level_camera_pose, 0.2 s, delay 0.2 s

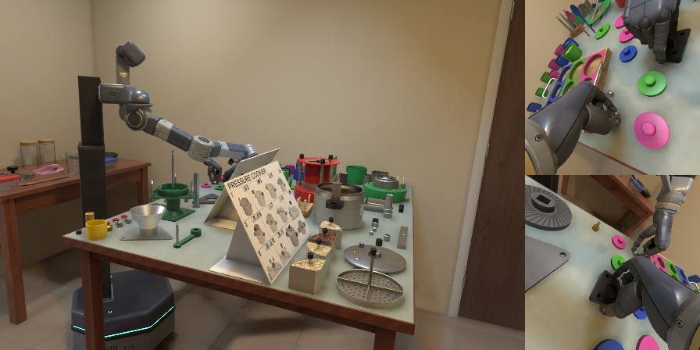R -147 477 1816, -1 100 0, -76 -1 65, 37, tips 15 10 125, 15 80 125, 7 44 63, -10 42 56, -22 41 51. L -246 478 1967, 0 100 0, -98 0 -20, 2, tips 15 -35 124, 16 -59 126, 6 -44 68, -10 -40 59, -21 -40 54. Base. Camera 493, 1 21 98, 100 -4 0
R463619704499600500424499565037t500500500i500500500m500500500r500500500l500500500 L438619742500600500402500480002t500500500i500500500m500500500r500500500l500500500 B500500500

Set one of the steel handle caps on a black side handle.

R463609704499600500428499570022t501523497i502478496l501500500 L438611743500600500402500482000t501486495i502514495m500500496r500499498l500499498
